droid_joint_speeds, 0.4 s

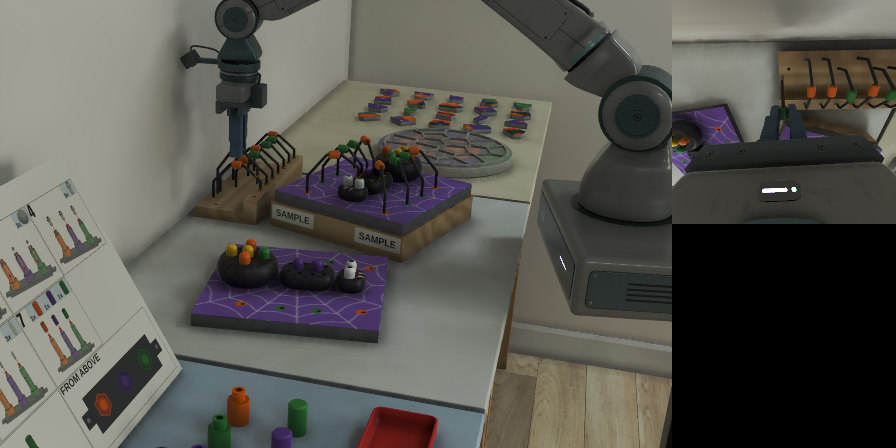R joints 18 50 14 70 -12 62 4, 686 -119 931, 0 -1 -100, -13 -99 0, 12. Torso joints 521. Base. Camera 465 1450 1419, 3 -93 -36, -100 -5 5

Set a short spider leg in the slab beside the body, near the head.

[-0.03, -0.28, 0.34, 0.55, -0.22, -0.16, -0.63, 1.00, -0.003, 0.000, 0.000, 0.000]
